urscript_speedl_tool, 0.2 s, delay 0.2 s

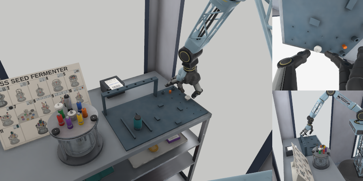R 286 617 848, 15 97 20, -72 -3 69, 46, tips 0 -36 176, 30 124 157, 0 33 178, -30 125 157. Camera 690, -1 58 82, 100 1 0

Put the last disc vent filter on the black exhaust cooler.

speedl(in_tool([0.001, 0.002, 0.071, 0.00, 0.00, 0.00]), a=5)
rq_move(181)
set_thumb([0.000, 0.000, 0.000])
set_index([0.000, 0.000, 0.000])
set_middle([0.000, 0.000, 0.000])
set_ring([0.000, 0.000, 0.000])
